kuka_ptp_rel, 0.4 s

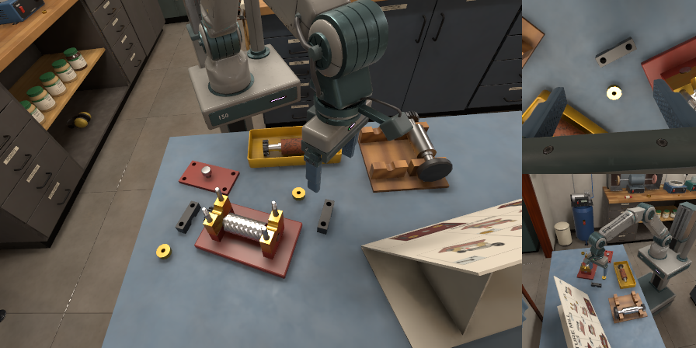R joints 0 38 9 66 -6 76 -18, 669 57 157, 1 -1 -100, 45 -89 1, 91. Torso joints 459. Camera 947 -120 548, -62 11 -77, 32 94 -12

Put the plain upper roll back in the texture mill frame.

PTP_REL {A1 -9.67, A2 -0.27, A3 -2.30, A4 1.47, A5 1.89, A6 -1.29, A7 22.97}
